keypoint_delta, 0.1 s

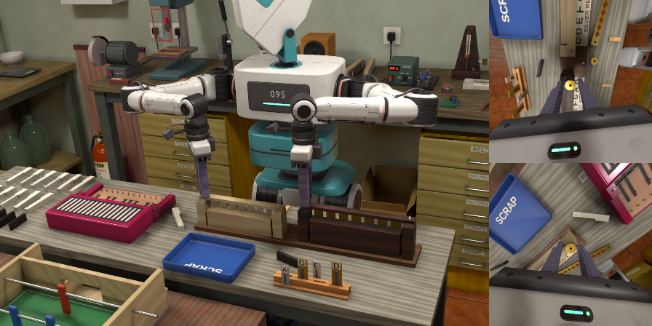R -179 788 1574, 0 100 0, -24 0 97, 38. L 107 769 1445, 0 100 0, 26 0 97, 38. Base. Camera 906, -3 41 91, 100 8 0

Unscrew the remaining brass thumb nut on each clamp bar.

R500500500472500500527500500 L500500500523500487476500513 B500500500
